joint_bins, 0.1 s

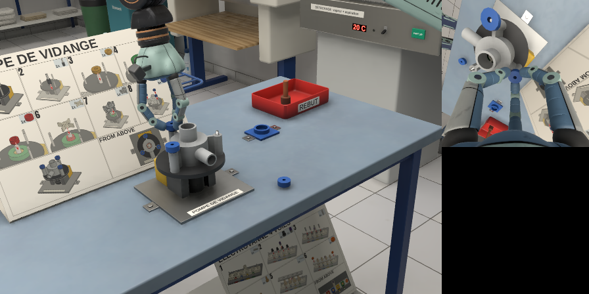R joints -25 49 54 2 80 21, 533 280 128, -20 0 -98, 98 8 -20, 20, tips 0 -18 146, 15 8 146, -16 9 146. Torso joints 274. Base. Camera -247 751 514, 72 -54 -44, -62 -78 -5

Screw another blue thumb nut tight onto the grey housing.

128 128 128 128 128 174 8 128 128 128 128 128 128 128 128 128 128 128 128 128
